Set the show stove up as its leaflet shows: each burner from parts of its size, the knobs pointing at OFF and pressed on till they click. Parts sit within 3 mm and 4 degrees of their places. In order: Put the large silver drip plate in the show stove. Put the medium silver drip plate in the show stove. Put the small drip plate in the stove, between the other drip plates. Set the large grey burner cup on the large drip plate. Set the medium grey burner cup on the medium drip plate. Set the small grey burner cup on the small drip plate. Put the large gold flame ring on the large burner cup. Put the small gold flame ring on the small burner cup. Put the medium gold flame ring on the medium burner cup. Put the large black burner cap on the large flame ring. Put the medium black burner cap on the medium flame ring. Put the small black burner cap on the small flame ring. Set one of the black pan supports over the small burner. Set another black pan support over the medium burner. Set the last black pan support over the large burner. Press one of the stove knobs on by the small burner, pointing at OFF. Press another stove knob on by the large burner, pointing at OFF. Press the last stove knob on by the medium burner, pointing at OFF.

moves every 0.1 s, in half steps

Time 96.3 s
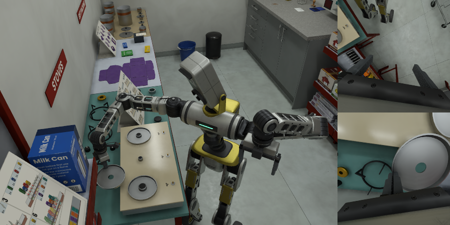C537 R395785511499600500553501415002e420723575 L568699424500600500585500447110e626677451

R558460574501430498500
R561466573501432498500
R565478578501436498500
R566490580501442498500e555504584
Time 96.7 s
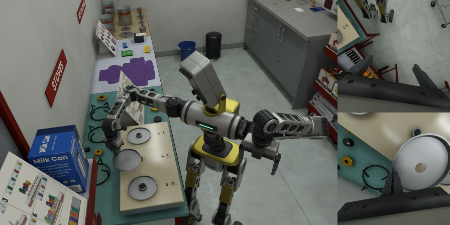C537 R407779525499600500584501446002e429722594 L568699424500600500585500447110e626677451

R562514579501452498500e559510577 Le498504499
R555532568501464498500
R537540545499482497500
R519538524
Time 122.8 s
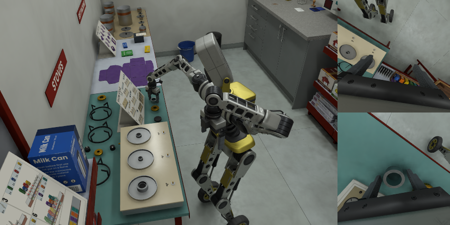C537 R448817705500600500580500440070e504722683 L531699463500600500546500411110e595678456

hold
hold
R500500500500502500460
R500500500500502500460
R500500500500500500460
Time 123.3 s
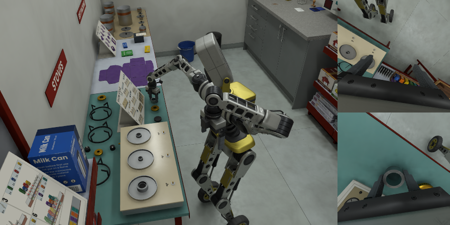C537 R448817705500600500579500439051e504722683 L531699463500600500546500411110e595678456

R500500500500498500490
R500500500500500500490
R500500500500500500490
hold
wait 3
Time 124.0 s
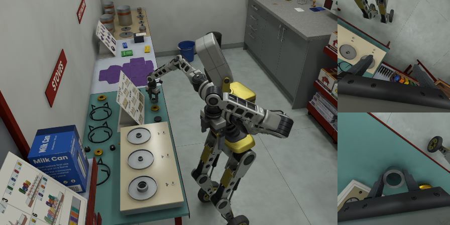C537 R448817705500600500580500440051e504722683 L531699463500600500546500411110e595678456

R498476496
R496450490
R489434468
R480430443e528492509
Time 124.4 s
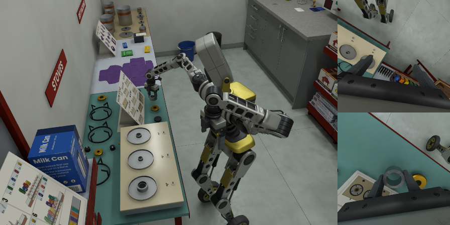C537 R447808702500600500580500440051e509720684 L531699463500600500546500411110e595678456

R473438421e516500505
R472454407
R474468399
R476476397
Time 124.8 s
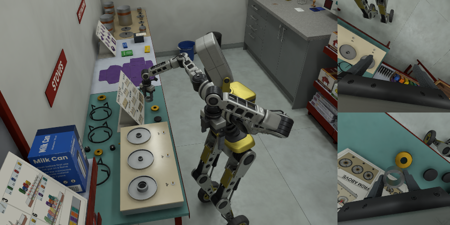C537 R440796680500600500580500440051e510720685 L531699463500600500546500411110e595678456

R478478395
R480478395
R482476395
R484472395
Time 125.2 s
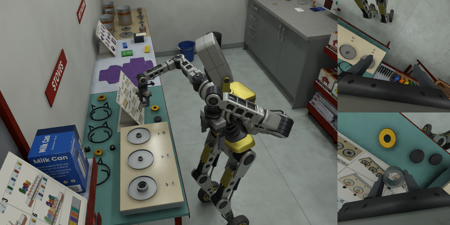C537 R436791657500600500580500440051e503721682 L531699463500600500546500411110e595678456

R486470396
R488470396
R490470394
R490470394
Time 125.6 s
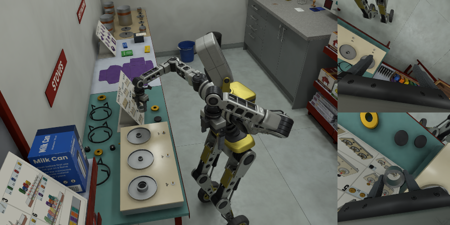C537 R433784634500600500580500440051e493723677 L531699463500600500546500411110e595678456

R490470396
R490468396
R490470394
R490472394
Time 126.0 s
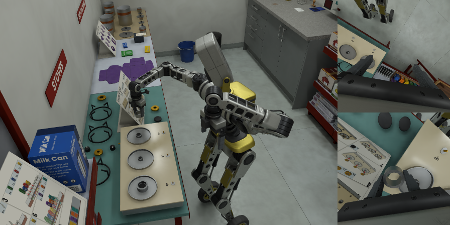C537 R431778610500600500580500440051e480725667 L531699463500600500546500411110e595678456

R490480394e439498432
R490490394e445496430
R490512400e451504428
R492532410
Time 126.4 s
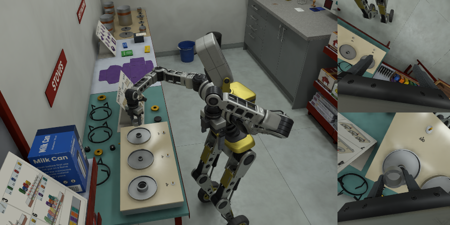C537 R429778588500600500580500440051e467725651 L531699463500600500546500411110e595678456

R493538436
R496536462
R499524484
R500510494
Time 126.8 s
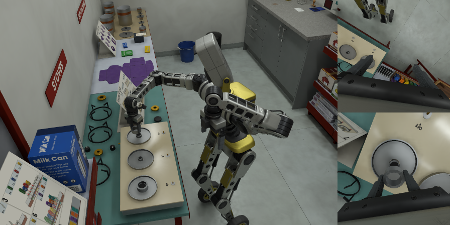C537 R428785581500600500580500440051e463728643 L531699463500600500546500411110e595678456

hold
R500500500
R500500500
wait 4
R506512506
